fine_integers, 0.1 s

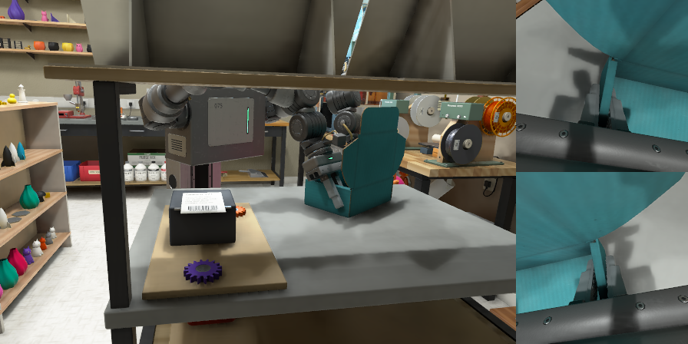R 672 -106 34, 55 0 -83, -2 -100 -2, 13. L 666 103 33, 56 -1 -83, -2 -100 0, 9. Base. Camera 1088 -805 289, -69 69 -23, 70 72 3
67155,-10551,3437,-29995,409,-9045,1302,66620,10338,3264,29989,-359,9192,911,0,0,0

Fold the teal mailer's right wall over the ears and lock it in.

67328,-10209,3408,-30095,336,-9251,602,66629,10776,3254,30036,-410,9203,0,-2,0,-1
